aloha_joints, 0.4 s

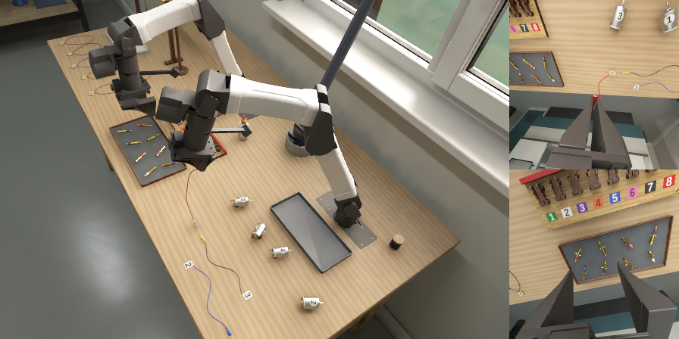R joints 0 22 78 77 89 3, 397 -294 120, 5 1 -100, 5 100 1, 75. L joints 33 29 53 83 91 19, 395 67 186, 24 -14 -96, 26 96 -8, 6. Camera 657 628 890, -40 -52 -75, -84 54 6
[0.578, 0.501, 0.919, 1.441, 1.582, 0.328, 0.08, 0.006, 0.377, 1.369, 1.345, 1.562, 0.058, 1.00]

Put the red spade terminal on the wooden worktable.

[0.671, 0.630, 0.884, 1.440, 1.582, 0.618, 0.00, 0.006, 0.377, 1.369, 1.345, 1.562, 0.058, 1.00]
